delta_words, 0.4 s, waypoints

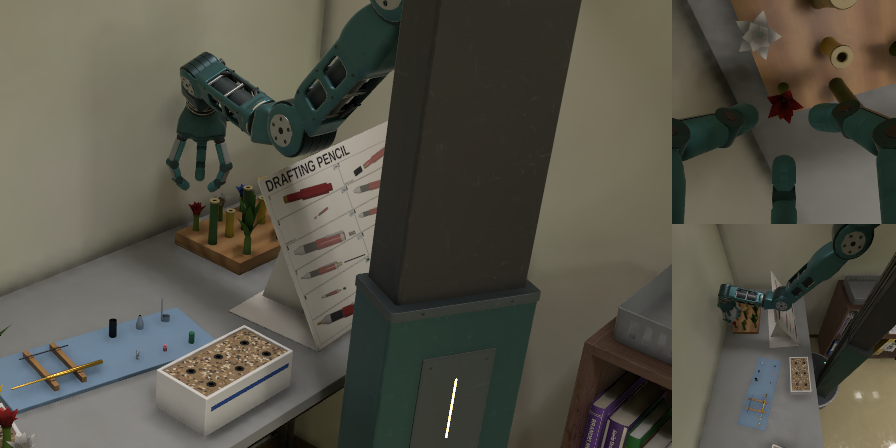R -176 858 1925, 0 100 -1, 6 -1 -100, 41, tips 0 -29 152, 25 14 152, -25 14 152. Base. Camera 988, 4 43 90, 100 -10 0

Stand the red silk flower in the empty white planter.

R down 58 tipaway 0 open 1t500500500i500500500m500500500
